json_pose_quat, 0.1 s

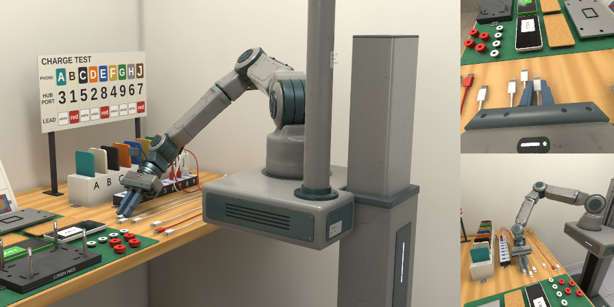R 541 104 15, -1 74 -67, 100 2 0, 15. Base. Camera -658 1197 503, 59 -78 -20, -79 -61 0
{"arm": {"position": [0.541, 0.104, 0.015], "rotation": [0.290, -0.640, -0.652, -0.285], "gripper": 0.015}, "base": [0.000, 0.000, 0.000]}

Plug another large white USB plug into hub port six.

{"arm": {"position": [0.541, 0.104, 0.019], "rotation": [0.289, -0.641, -0.652, -0.285], "gripper": 0.000}}
